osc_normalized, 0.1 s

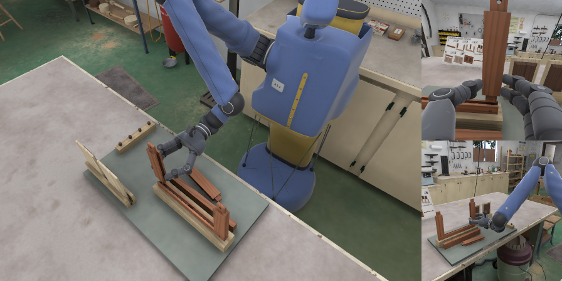R 834 -94 148, 99 -3 -12, -3 -100 1, 34, tips 0 -28 176, 15 28 178, -15 28 178. Base. Camera 1107 356 890, -48 -42 -77, -63 77 -3

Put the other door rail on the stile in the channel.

[0.002, 0.000, -0.015, 0.006, -0.007, 0.000, 0.75, 0.000, 0.000, 0.000, 0.000, 0.000, 0.000, 0.000, 0.000, 0.000, 0.000, 0.000, 0.000]
